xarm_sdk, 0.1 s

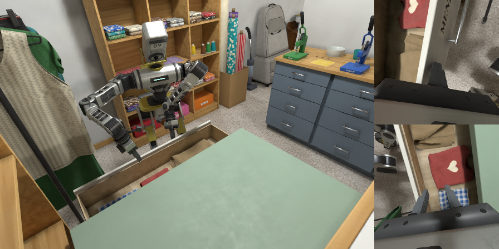R 546 -248 829, 1 30 -96, 95 30 11, 41. L 374 -21 726, 54 -10 -84, -83 -25 -50, 0. Base. Camera 1349 -228 1523, -78 24 -57, 34 94 -7
right.set_servo_cartesian([545.6, -248.0, 828.6, 173.6, -16.0, 109.2])
right.set_gripper_position(314)
left.set_servo_cartesian([373.5, -21.3, 725.5, -149.1, -12.7, -80.5])
left.set_gripper_position(0)
base.move(0.0, 0.0, 0.0)

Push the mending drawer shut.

right.set_servo_cartesian([546.6, -247.8, 827.2, 173.8, -16.1, 109.2])
left.set_servo_cartesian([411.5, -9.6, 720.9, -143.3, -12.1, -81.3])
left.set_gripper_position(1)
